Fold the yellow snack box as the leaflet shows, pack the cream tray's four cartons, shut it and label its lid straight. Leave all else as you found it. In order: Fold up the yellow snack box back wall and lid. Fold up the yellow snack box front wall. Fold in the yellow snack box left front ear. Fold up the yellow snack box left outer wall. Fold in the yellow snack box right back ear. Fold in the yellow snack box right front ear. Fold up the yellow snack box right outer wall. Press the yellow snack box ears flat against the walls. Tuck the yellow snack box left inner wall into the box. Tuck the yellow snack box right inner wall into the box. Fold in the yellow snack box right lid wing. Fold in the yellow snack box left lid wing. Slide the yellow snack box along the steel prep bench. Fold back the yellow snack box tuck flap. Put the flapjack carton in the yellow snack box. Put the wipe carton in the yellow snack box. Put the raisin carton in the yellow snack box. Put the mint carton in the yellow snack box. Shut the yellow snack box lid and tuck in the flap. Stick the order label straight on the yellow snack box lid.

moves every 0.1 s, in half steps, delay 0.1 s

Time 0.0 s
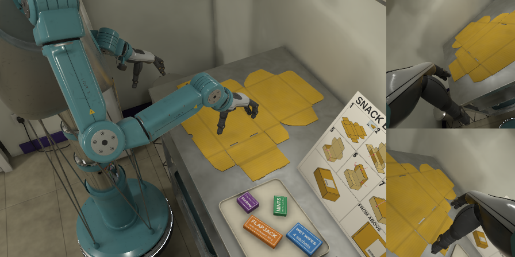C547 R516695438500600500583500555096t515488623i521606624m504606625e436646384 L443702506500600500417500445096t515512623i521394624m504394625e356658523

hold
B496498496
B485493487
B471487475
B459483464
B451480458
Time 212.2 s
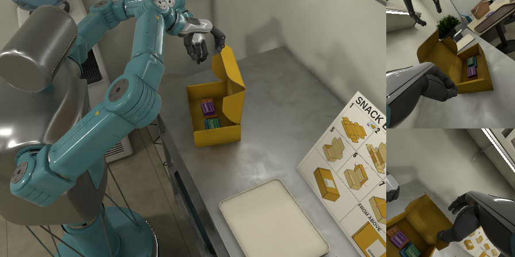C547 R499655475518598506593481531059t515510625i521584625m504584626e458626392 L489698522510599486438517577000t514457624i521449625m504451624e404669564

R600514520503484492500 Lt501499499i500502499
R592526519505484491500 Lt501499499
R579534517505486491500 L506500501t501497499m500501500
R550542509503492493500e511530507 L541500504
R517548504 L580500509
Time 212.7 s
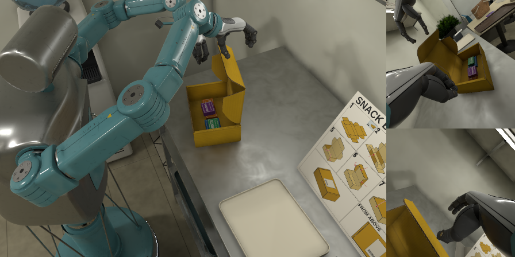C547 R522660480522597511587475543059t515510625i521584625m504584626e461636398 L491698523510599486438517577000t515459624i521449625m504450625e404669564

R482542499 L600504510502502502500
R455532496 L603512512504506501500
R441522494 L592528511511512505500
R440522492 L576542511515520506500
R449524493500500500500 L556546508517522508500
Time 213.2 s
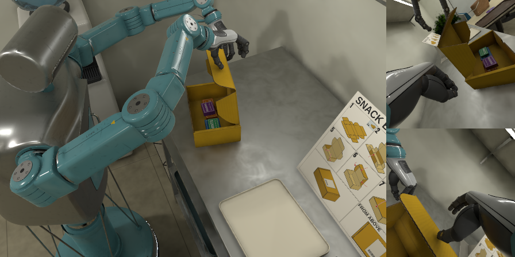C547 R514668479524596512586473543059t515510625i521584625m504584626e464638393 L515702526506599490443512581000t515458624i521449626m504451625e429670551

R457524494500500498500 L537544507517520508500
R457524496501500496500t500498500 L525536505515518506500
R451528495503500495500 L512522502
R453528495503500495500
R471518498t500497500
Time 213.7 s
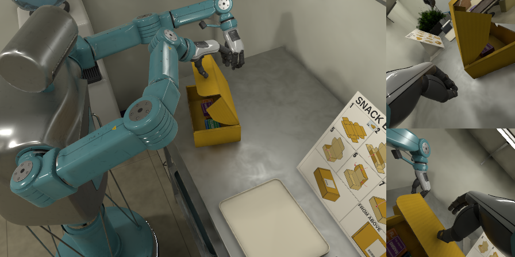C547 R502675477527595514586470542058t515511625i521584625m504584626e465638387 L522711527500600499455501590000t515458624i521449626m504451625e447667531

L500500502502500500500
Rt500497500
R500502500
Rt500497499
hold
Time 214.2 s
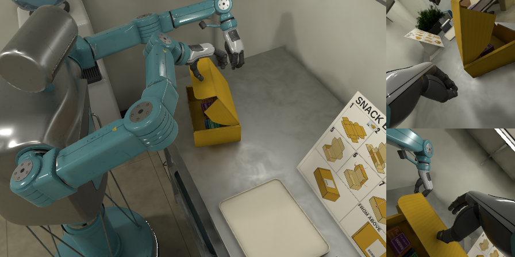C547 R499676477527595514585469542059t515510625i521584625m504584626e466638386 L522711527500600500455500590000t515458624i521449626m504451625e447667531

hold
Lt500498499
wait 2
R488512498501500494500t500499501 L503510463
R475524495505500489500 L503518425
R471530496507500489500 L505524404t501497499
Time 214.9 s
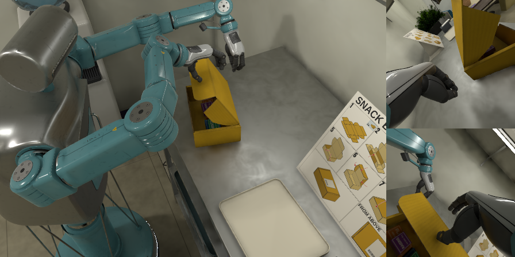C547 R498677477530594515584467542061t515508624i521584625m504584626e466638386 L522712522500600500456500590000t514459624i521449625m504451625e446668532

R471530496507500489500 L506524404e498518500
R473532496506500487500t500499500 L507524406i500503499
R473534494506500487500t500501500 L505518408
R473536496506500485500 L504514415
R477534495506500485500 L503508423
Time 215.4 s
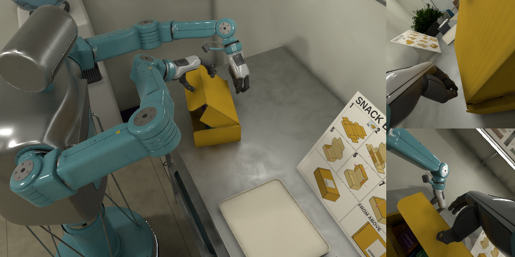C547 R491685476540590520580456540061t515508624i521584625m504584626e467642385 L524718498500600500455500590000t515459624i522449625m504451625e446673532

R486522498505500491500e501506506 L500504431
R496510499 L497500440
L490500457
L485500478
L489500493
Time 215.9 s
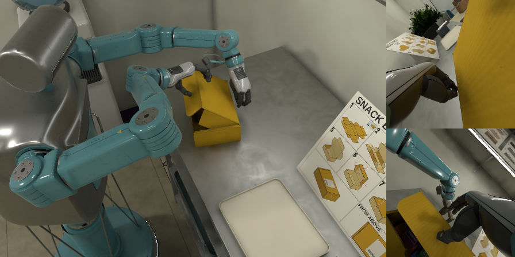C547 R488688476544587522578450539060t515509624i521584625m504584626e467643386 L523718482500600500455500590000t515459624i522449625m504451625e448675528

hold
hold
Rt500501500 L500500500
hold
R498508500503500493500
R496518499508500483500
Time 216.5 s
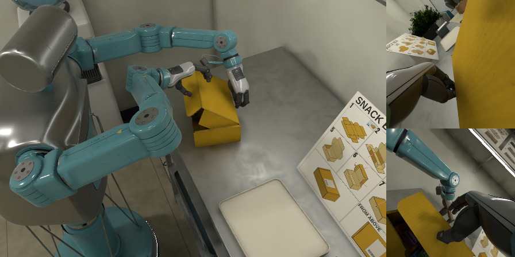C547 R488688476545587522578450539060t515509624i521584625m504584626e467643386 L522718482500600500455500590000t515459624i522449625m504451625e447675529

R495524497513500476500
R499522496514500474500
R504522497513500476500
R508526501509500480500
R508524501504500487500
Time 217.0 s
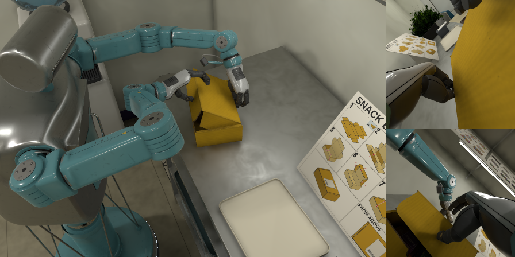C547 R488693475560574530566432532060t515509624i521584625m504584626e468649388 L522718482500600500455500590000t514459624i522449625m504451625e447675529

R506514501
R504506501502500498500
Rt500502500
hold
R504504499e503510495
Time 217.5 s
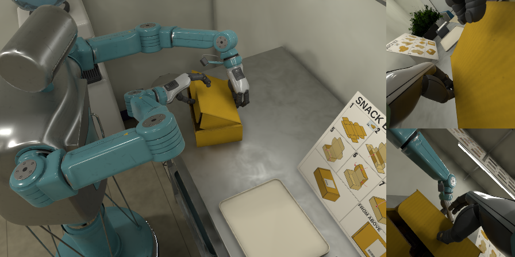C547 R489695475563571532564430531060t515508624i521584625m504584626e469652389 L522718482500600500456500590000t514459624i522449625m504451625e447675529

R504510501e504518497 Lt501496500i499503499
R504516501500498498500e505528495
R502522502e504532499
R498526500t500502500e504532499 Lt502496499
R498526500 Lt502497499
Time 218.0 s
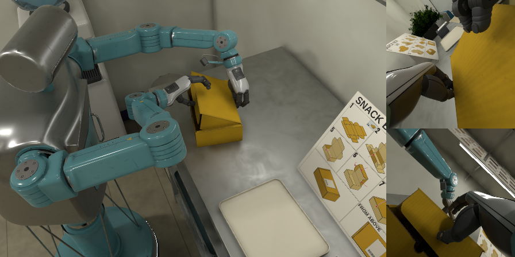C547 R488698475563571532563430532060t515509624i521584625m504584626e470656388 L522718482500600500456500590000t514458624i521449625m504451625e447675529

R498524500t500502500
R498518500
hold
R502502500
hold
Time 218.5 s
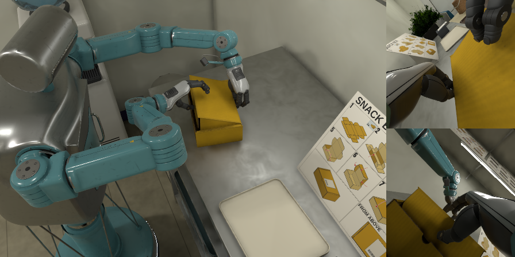C547 R487702475563571532563430532059t515510624i521584625m504584626e470660389 L522718482500600500456500590000t514458624i521449626m504450625e447675529

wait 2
R504502501500500500500t500501501
R504508501494500513500
R505514503487500524500
R503518504484500531500
R501516504482500533500t499502500e499486496
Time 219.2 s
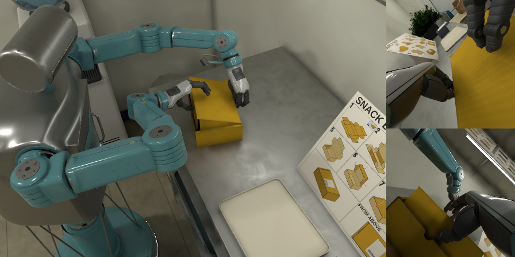C547 R487705475554580528571439536060t516509625i521584625m504584626e470660388 L522718482500600500456500590000t514458624i521449625m504450625e447675529

R501514504482500533500e500482498
R501508504484500533500e498484500 Le500492502
R501506504484500533500
R503506504483498535500t500499499 Lt501497499i500503499
R503508506483498535500
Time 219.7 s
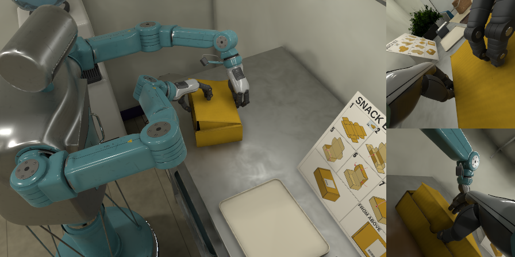C547 R487708476528595514585469543059t515511625i521585625m504585626e470657388 L522718482500600500456500590000t514458624i521449626m504450625e447674529

R505508505484500533500i501499500
R505510505484500533500t500499500m501500500
R507512503482500533500e498526516
R507514503482500533500e496528527
R504514501484500531500m500501500e494514527
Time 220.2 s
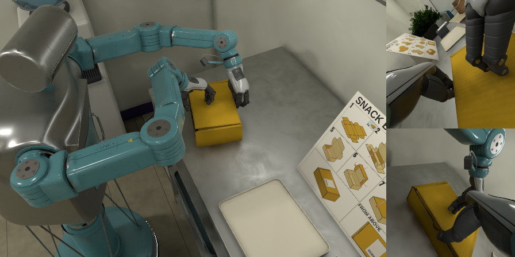C547 R487710476498600499589503545060t515509624i522584625m504584625e469658391 L522718482500600500455500590000t514458624i521449626m504450625e447674530

R502508502491500520500i499500500
hold
hold
hold
hold
hold
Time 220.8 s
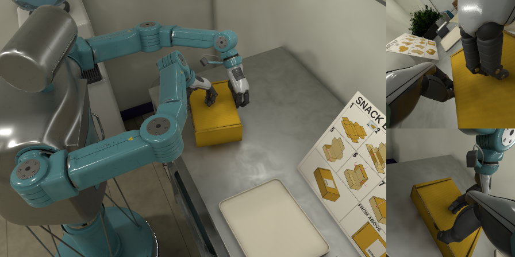C547 R487710477487599494588514545060t515509624i521584625m504584625e468660395 L522718482500600500455500590000t514458624i521449626m504450625e447674530

Ri500501500
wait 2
R500480498t500506500i500494500m500495500 L509474507
R497452494498500500500t500512500i500488500m500489500 L514446514
R497432478505500491500t500512500i500488500m500488500 L505424532
R493436454508500485500t500511500i500488500m500488500 L489422550498502500500
R491446437511500478500t500510500i500494500m500490500 L480436572493506497500
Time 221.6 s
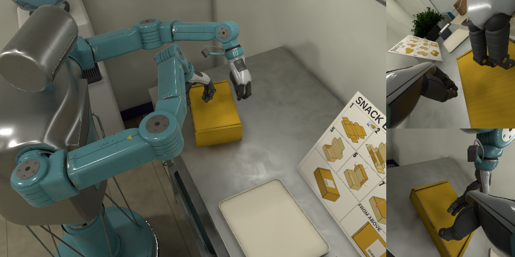C547 R486702475489599494588512545042t515518624i521574625m504575625e468656392 L523709485500600500456500590000t514458624i521449626m504451625e448670529

R490458429514500472500i500496500m500495500 L476456586487508496500
R487464425516500469500t500503500i500496500m500496500e503476409 L473470595483512494500
R488466429514500474500i500499500m500499500 L475478591483512492500
R492478455508500485500t501509498i500493499m500496499 L482490557
Rt500502500i500499500m500499500 L493498521
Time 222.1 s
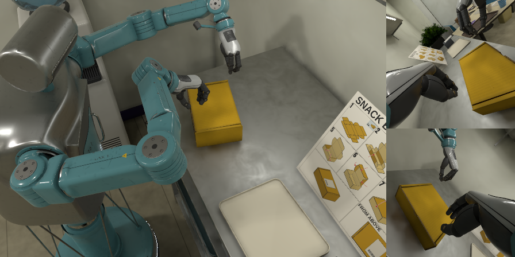C547 R485691457513599507588485545024t515527624i521566625m504566625e470649370 L517697506505599488463513592000t514458624i521449626m504451625e441668540

R502500498t501509498i500495499m500497499 L501500504500502502500
Rt500497501i500502501m500501501 L502500500
R500500500 L502500498500500500500
B498497503
Rm500501500 B494486514
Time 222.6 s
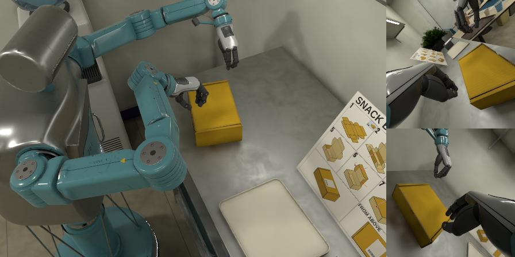C547 R484690455515599508588483545018t516531624i521564625m504565625e470649367 L516697509505599487465514592000t514458624i521449626m504451625e440668541

B489472527
B486464534
L498498496 B487466532
B491477522
hold
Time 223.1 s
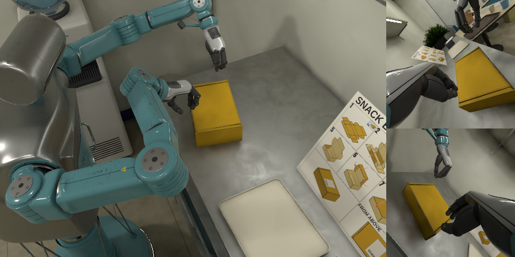C547 R478689451514598510583483553021t515529625i521565626m504565625e472649363 L504696508506599488456514589000t514458624i521449626m504451625e426668533

hold
hold
hold
hold
hold
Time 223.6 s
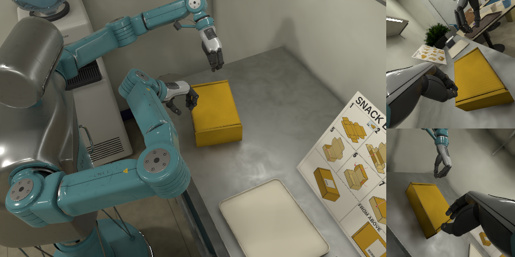C547 R477690451514599510582483554021t515529625i521565626m504565625e472649362 L503697508506599488455514588000t514458624i521449626m504451625e424668532

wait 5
Li500502499
hold
hold
R509502472512490494500
R520504441524480487500
R523504425529476485500
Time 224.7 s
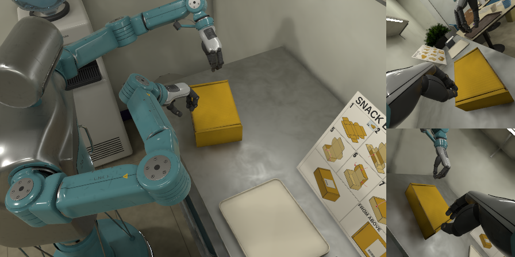C547 R478690448517597516579477557021t515529625i521565626m504565625e472650359 L503697509506599487455514588000t514458624i522449625m504451625e424668531

R523504427527476485500
R522504431527476485500e459548363
R523506429528476487500e443546368
R524506429530476487500e432544378
R524506429529476485500
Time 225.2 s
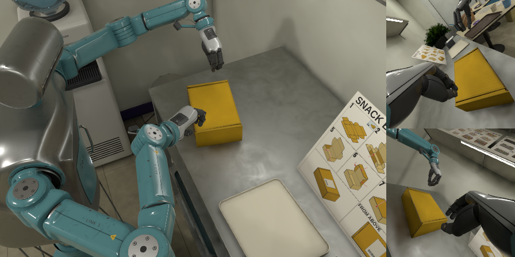C547 R485690430522587544561452563021t515529625i521565626m504566625e465663323 L503697508506599488455514588000t514458624i522449625m504450625e423668532

R524508429527476485500
R526506429527476485500 Li499503499
R529508421529478485500
R531510411529480485500
R533512401524490487500
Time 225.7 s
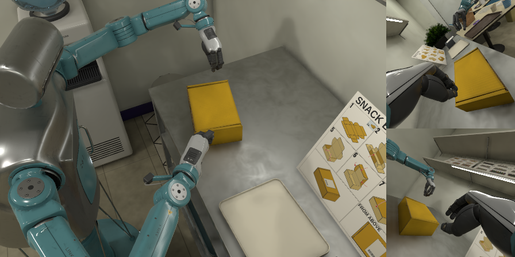C547 R492692411522569569540429558021t515529625i521565626m504566625e445671299 L503697508506599488455514588000t514458624i521449625m504450625e423668532

R534512397516500491500 Li500503499
R536512395510510496500
R538514395508514498500
R538514395506516498500
R536514395504518498500
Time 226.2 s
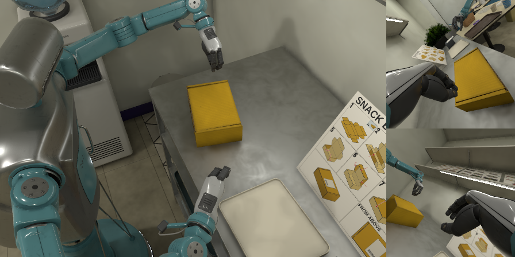C547 R502695383529559576537420547021t515529625i521565626m504566625e429670290 L503697508506599488455514588000t514458624i522449625m504450625e424668532

R536514395504518498500
R536514395506518498500
R538514395504518498500
R538514395504518498500
R538514393504518498500
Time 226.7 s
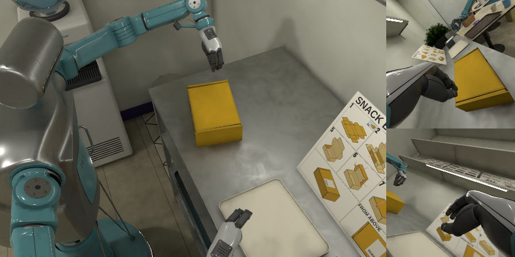C547 R512698355543555572542418538021t515529625i521565626m504566625e422668287 L503697508506599488455514588000t514458624i522449625m504451625e424668532

R536514395506518498500
R536516395506518498500
R538516395504518498500
R538514395504518498500
R538514397504518496500
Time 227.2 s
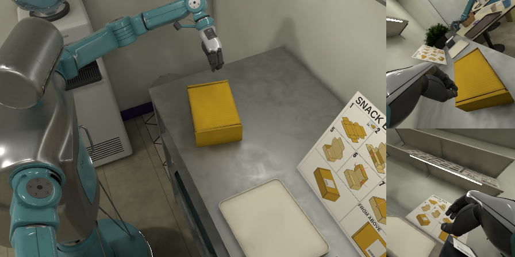C547 R522702327555550567546415527021t515529625i521565626m504566625e423669287 L503697508506599488455514588000t514458624i522449625m504451625e424668532

R541522403504518496500
R543532418504516498500e551534526
R545552462504510500500e559538538
R544560504e558544544
R529546519500502500500
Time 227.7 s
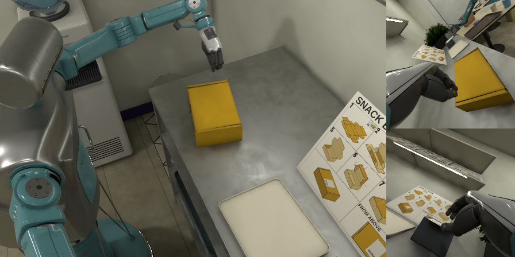C547 R533710308563547562547413518021t515529625i521565626m504566625e434677293 L503697508506599488455514588000t514458624i522449625m504451625e424668531

hold
hold
R500500500
hold
hold
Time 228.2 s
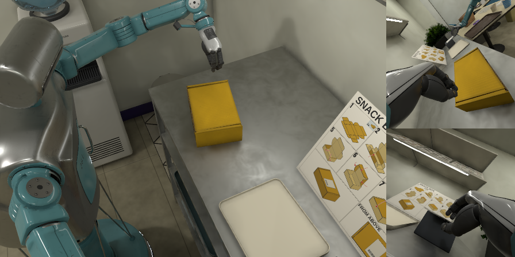C547 R536714310564547561547413518021t515529625i521565626m504566625e439682297 L503697508506599488455514588000t514458624i522449625m504451625e423668531

hold
R512500512
R527500523
R533500529
R529500527
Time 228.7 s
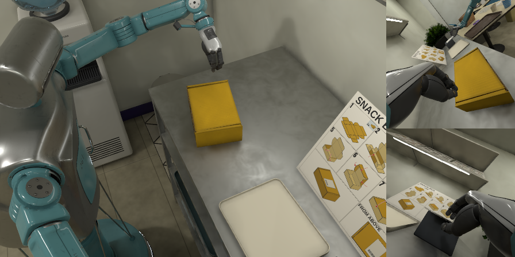C547 R539715313564547561547413518021t515529625i521565626m504566625e441682299 L503697508506599488455514588000t514458624i522449625m504451625e424668531

R517500517
R506498506
hold
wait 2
Rt500506500i500494500m500495500
hold
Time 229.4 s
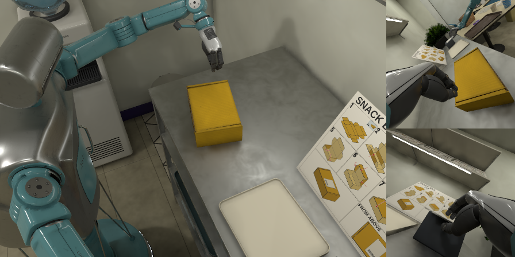C547 R542714316564547561547413518021t515529625i521565626m504566625e443683301 L503697508506599488455514588000t514458624i522449625m504451625e424668531

Ri500493500m500495500
Rt500505500i500493500m500495500
Rt500505500i500493500m500495500
Rt500505500i500493500m500495500
Rt500505499i500495499m500500499
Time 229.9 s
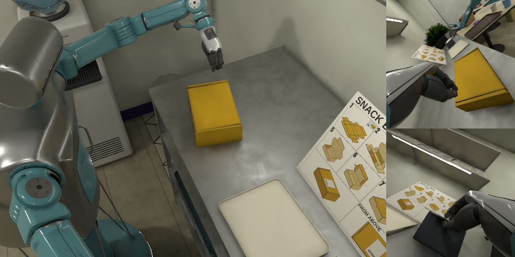C547 R542714316564547561547413518006t516537625i521556626m504559626e443683301 L503697508506599488455514588000t514458624i522449625m504451625e424668531

Rt500502499m500498499
Rt500505498i500495498m500497498
Rt500506498i500493497m500496499
hold
hold
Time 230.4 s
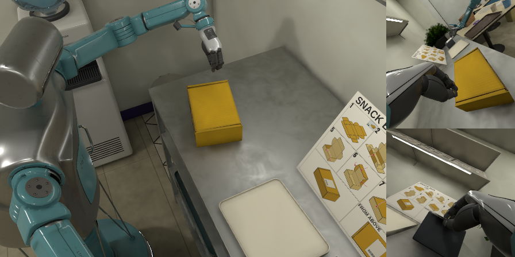C547 R542714316564547561546413518001t515539624i521553626m504558625e443683301 L503697508506599488455514588000t514458624i522449625m504450625e424668531

R498482498i499494498
R496456496500500500500
R492424492502500492500
R488408494506500486500
R483410519507500482500t501503499i500497499
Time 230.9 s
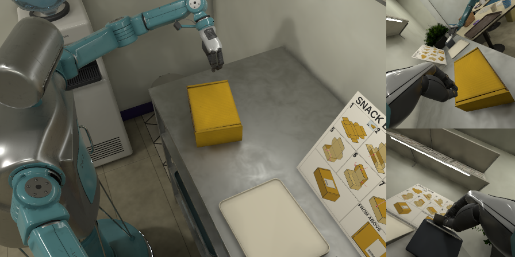C547 R542706315565545561545412517000t515540624i521551625m504555625e440679297 L503697508506599488455514588000t514458624i522449625m504451625e424668531

R480424549505502484500
R473454579504502490500
R469482599502504494500i499497499
R468498607502504498500t501504499
R468502609500504500500t502505499i499496499
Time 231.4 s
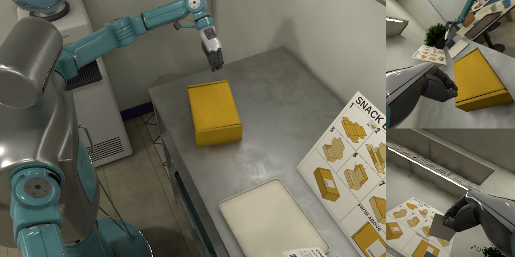C547 R536689330571535561535407513000t515540624i522551625m504555625e430672290 L503697508506599488455514588000t514458624i522449625m504451625e424668531

R468502607
R470502607500502498500m500498499
R470502607500504498500t502506498i500495498
R470502609500504498500e522512511
R470502609500504500500e531516517
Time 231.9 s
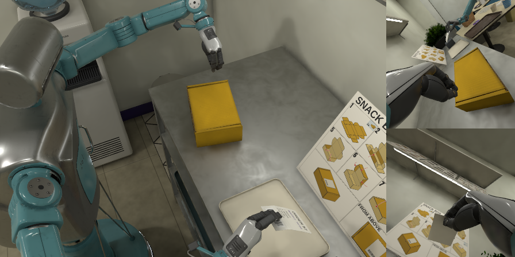C547 R528690358573534559535407511000t515540624i521551626m504555625e429673290 L503697508506599488455514588000t514458624i522449625m504450625e424668531

R470500607500504500500e537522523
R468502607500504498500e543528529
R470502607500504498500
R470502607500506500500
R470500607
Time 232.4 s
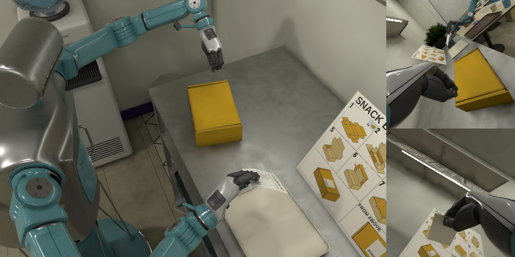C547 R520690386576533556535407509000t516540624i522551626m504555625e439680297 L503697508506599488455514588000t514458624i522449625m504451625e424668531

R470500607498504498500
R470502607498504498500
R470502607500504500500e557538586
R468502607500504500500e553534594
R468500607500506498500e548534602
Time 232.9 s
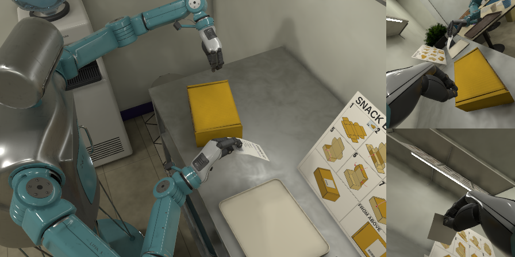C547 R512691415578534553535407508000t516540624i522551626m504555625e454691315 L503697508506599488455514588000t514458624i522449625m504451625e424668531

R470502607
R470500607500504500500
R470500607500504500500
R468500607500504500500e514524618
R468500607500504498500e506516618
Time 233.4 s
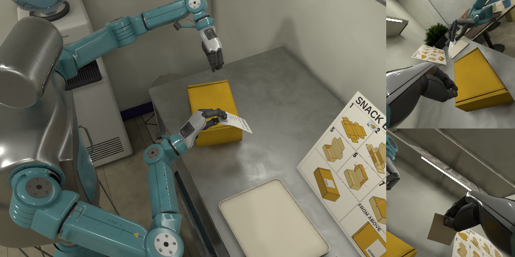C547 R504691443580533549534406506000t516540624i522551626m504555625e463700344 L503697508506599488455514588000t514458624i522449625m504450625e424668531

R470500607500504498500e496512618
R470500607500504500500e484508617
R468502607500504500500e476504615
R469502599500504500500e472500607
R480502563
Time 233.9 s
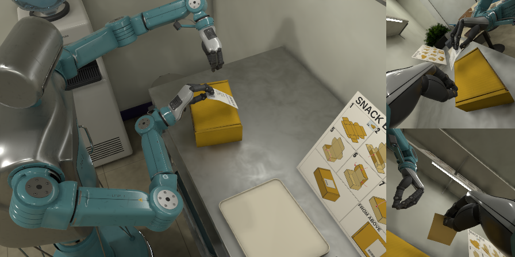C547 R495691471583532546534406505000t516540624i522551626m504555625e461703375 L503697508506599488455514588000t514458624i522449625m504451625e423668531

R493500522
hold
hold
hold
hold
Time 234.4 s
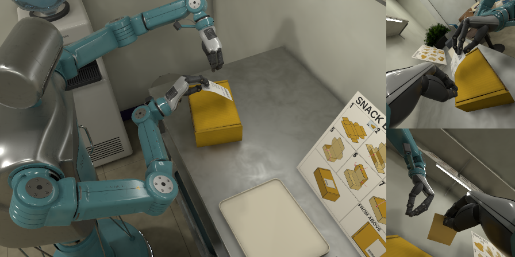C547 R493691479583532545534406505000t516540624i522551626m504555625e458703384 L503697508506599488455514588000t514458624i522449625m504450625e424668531

Rm500497499
R502500498
hold
hold
R502500500
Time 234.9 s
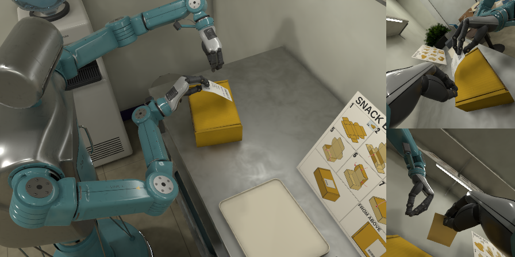C547 R493691479583532545534406505000t516540624i522551626m504554624e459703384 L503697508506599488455514588000t514458624i522449625m504451625e424668531

hold
hold
R500524498514500504500
R498546498526502507500
R490554498522502511500
